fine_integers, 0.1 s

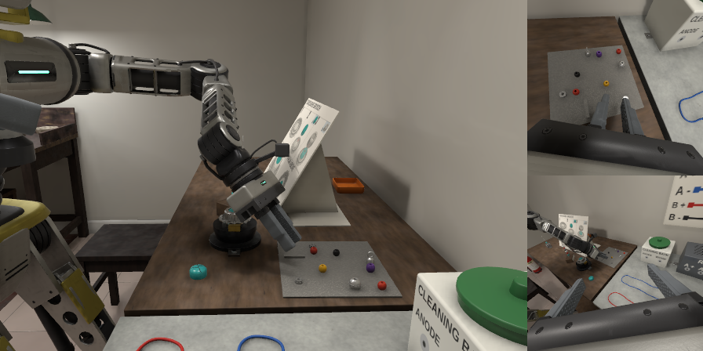R 321 -336 313, 66 65 -38, 73 -68 9, 110. L 540 -7 65, 62 -21 -76, -33 -94 0, 22. Base. Camera 544 -606 346, -8 96 -27, 100 8 0
32137,-33637,31314,-21210,-9945,-14709,11000,54040,-749,6504,28010,-4768,10423,2198,0,0,0

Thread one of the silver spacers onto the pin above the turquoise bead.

32127,-33647,31334,-21193,-9942,-14717,11000,54769,-3373,4783,27744,-5403,10336,2198,-26,2,-1
